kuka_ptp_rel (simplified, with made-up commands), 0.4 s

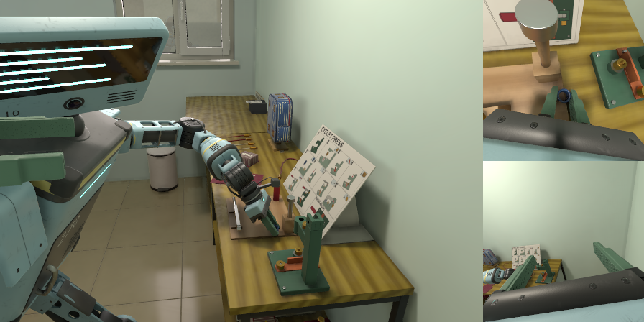R joints 29 78 78 129 -77 74 21, 332 -392 1317, 93 37 -7, 37 -93 2, 110. L joints 107 47 -93 104 -131 57 56, 613 205 809, 56 -14 -82, -24 -97 0, 22. Torso joints 363. Base. Camera 512 -693 1431, -1 92 -40, 100 1 1

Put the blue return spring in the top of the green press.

L: PTP_REL {A1 1.74, A2 2.44, A3 1.23, A4 4.82, A5 1.61, A6 3.03, A7 0.22}
L: GRIP(19.3)
